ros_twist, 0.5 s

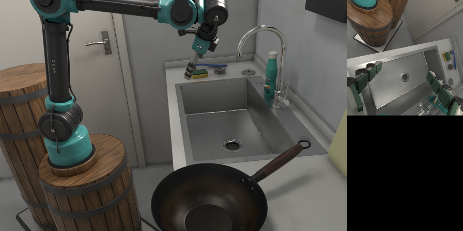R 550 352 1087, -50 15 -85, -26 91 31, 116. Camera 1200 -435 1458, -61 62 -49, 74 67 -8

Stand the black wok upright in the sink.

twist: {linear: {x: 0.256, y: -0.072, z: -0.078}, angular: {x: -0.13, y: -0.27, z: 0.62}}
gripper: {position: 0.116}
